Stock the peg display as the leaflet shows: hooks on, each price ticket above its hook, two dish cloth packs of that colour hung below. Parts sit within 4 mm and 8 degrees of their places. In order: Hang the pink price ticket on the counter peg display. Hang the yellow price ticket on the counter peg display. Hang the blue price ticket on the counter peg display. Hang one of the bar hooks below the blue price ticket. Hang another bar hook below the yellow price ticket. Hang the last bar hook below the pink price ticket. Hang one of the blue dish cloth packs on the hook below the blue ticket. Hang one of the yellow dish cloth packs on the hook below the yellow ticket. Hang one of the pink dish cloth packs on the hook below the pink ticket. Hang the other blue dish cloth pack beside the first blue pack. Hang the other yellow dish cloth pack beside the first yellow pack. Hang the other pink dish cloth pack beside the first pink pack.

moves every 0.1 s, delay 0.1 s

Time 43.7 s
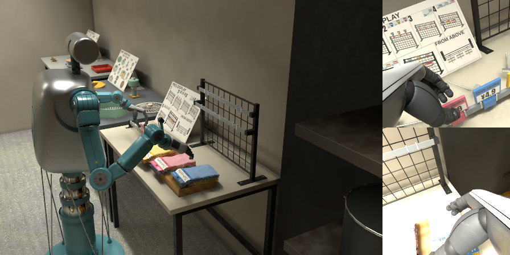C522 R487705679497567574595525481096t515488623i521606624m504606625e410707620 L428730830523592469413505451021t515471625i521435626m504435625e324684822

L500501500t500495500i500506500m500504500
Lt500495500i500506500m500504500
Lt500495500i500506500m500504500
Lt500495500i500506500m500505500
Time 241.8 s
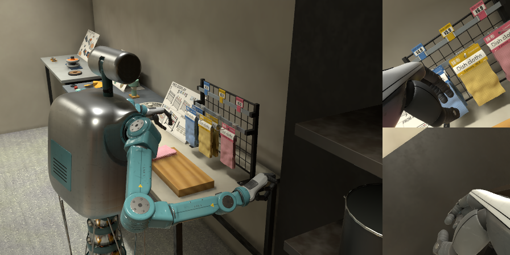C522 R572689563571557541550418528006t518532607i518562608m506543574e461675508 L469697737552585511429550450021t515471625i522435626m505436626e360690721

L458535498506502488500
L456537499507501487500
L454538499507501487500
L454539499507501487500
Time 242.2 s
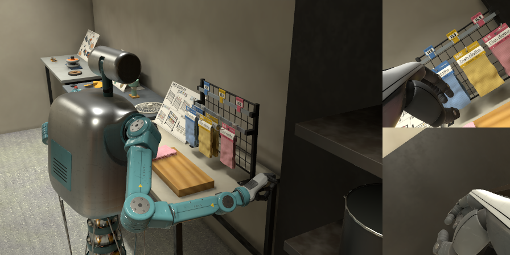C522 R572689563571557541550418528006t518532607i518562608m506543574e461675508 L452710736567572517439567458021t515471625i522435626m505436626e337691701

L455539499507501487500
L455538499508501487500
L456538499508501487500
L458538500507501487500
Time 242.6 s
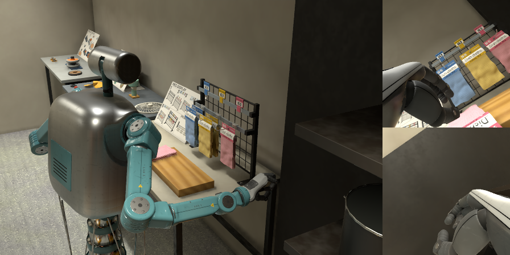C522 R572689563571557541550418528006t518532607i518562608m506543574e461675508 L433725736580556523452582468021t515471625i522435626m505436626e330693680

L473537503505501490500
L492534507503500494500
L504524508501500497500
hold
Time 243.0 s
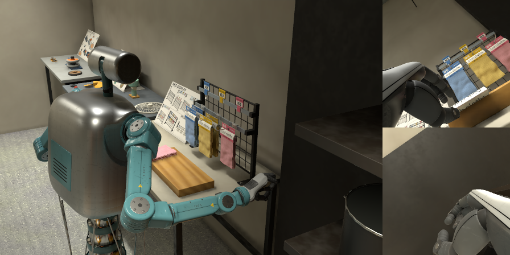C522 R572689563571557540550418528006t518532607i518562608m506543574e461675508 L424740737586543526463589474021t515471625i522435626m505436626e336699677

hold
hold
L504500504500501501500
L508499508499502501500
